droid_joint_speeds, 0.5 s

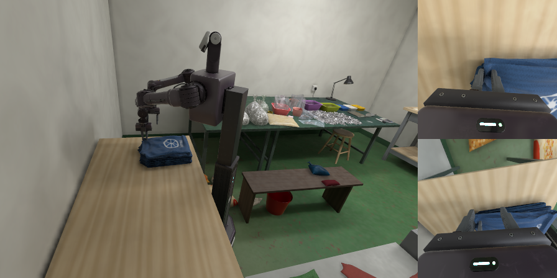R joints 86 22 -106 61 -70 17 6, 567 -135 156, -11 18 -98, -82 -57 -1, 59. L joints 75 -3 -106 45 -69 2 84, 543 -6 80, -3 -2 -100, -83 -55 3, 17. Torso joints 851. Base. Camera -385 1122 852, 31 -83 -46, -91 -39 9

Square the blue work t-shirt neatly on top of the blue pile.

[0.00, 0.00, 0.00, 0.00, 0.00, 0.00, 0.00, 0.47, 0.00, 0.01, 0.02, 0.06, -0.01, -0.02, 0.04, 0.95, 0.000, 0.000, 0.000, 0.000]
